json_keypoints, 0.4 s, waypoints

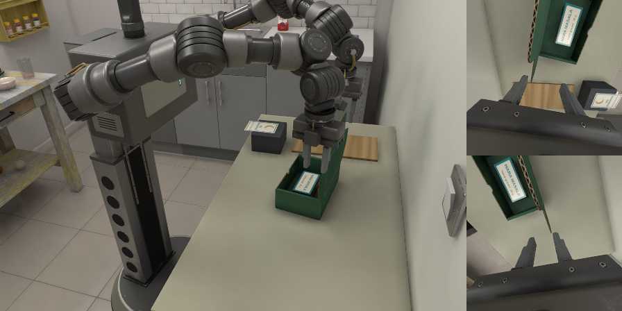R 644 -98 214, 0 0 -100, 99 -11 0, 34. L 632 180 216, 0 -1 -100, -100 0 0, 64. Base. Camera 837 -858 734, -41 74 -53, 89 46 -5
{"right": {"points": [644.3, -98.2, 334.0, 617.1, -95.5, 214.0, 671.2, -101.4, 213.9]}, "left": {"points": [632.8, 181.0, 335.5, 590.5, 180.1, 215.6, 674.4, 180.4, 215.4]}, "base": [0.0, 0.0, 0.000]}

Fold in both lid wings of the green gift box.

{"right": {"points": [656.3, -87.9, 332.5, 629.3, -88.0, 212.5, 683.7, -87.9, 212.5]}, "left": {"points": [655.6, 181.1, 333.5, 613.4, 180.8, 213.6, 697.3, 181.0, 213.4]}, "base": [0.2, 0.0, 0.000]}
